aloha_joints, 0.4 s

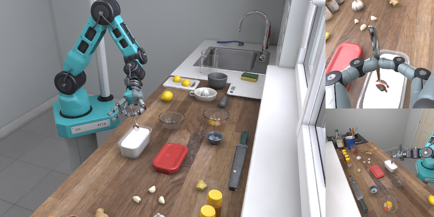R joints -54 28 130 60 -1 163, 464 167 155, 82 -34 -46, -44 -89 -13, 0, tips 0 -9 107, 19 83 111, 0 4 108, -19 81 113. Camera 1345 -89 674, -81 35 -47, 40 92 -1
[-0.948, 0.496, 2.267, 1.050, -0.017, 2.850, 0.00, 0.000, -0.009, 0.107, 0.019, 0.083, 0.111, 0.000, 0.004, 0.108, -0.019, 0.081, 0.113]

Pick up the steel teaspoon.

[-0.970, 0.520, 2.274, 1.092, -0.023, 2.879, 0.00, 0.000, -0.007, 0.106, 0.019, 0.083, 0.112, 0.000, 0.002, 0.106, -0.019, 0.083, 0.112]
